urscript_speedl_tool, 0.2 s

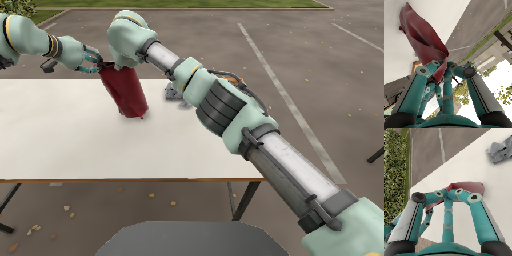R -232 278 612, -38 57 73, 38 81 -44, 2, tips 0 -9 144, 7 4 144, -8 6 145. L -334 288 611, 27 62 74, -83 -24 50, 0, tips 0 4 148, 9 -8 149, -6 -4 148. Base. Head 0 45. Camera 1399, 0 71 70, 100 0 0

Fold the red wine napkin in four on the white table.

speedl(in_tool([-0.062, 0.110, 0.003, -0.06, -0.03, 0.02]), a=5) # right
rq_move(255) # right
set_thumb([0.000, 0.000, 0.000]) # right
set_index([0.000, 0.000, 0.000]) # right
set_middle([0.000, 0.000, 0.000]) # right
speedl(in_tool([0.113, -0.049, -0.001, 0.05, 0.08, 0.00]), a=5) # left
rq_move(234) # left
set_thumb([0.000, 0.000, 0.000]) # left
set_index([0.000, 0.000, 0.000]) # left
set_middle([0.000, 0.000, 0.000]) # left
set_base([0.000, 0.000, 0.00])
set_head([0.00, 0.00])
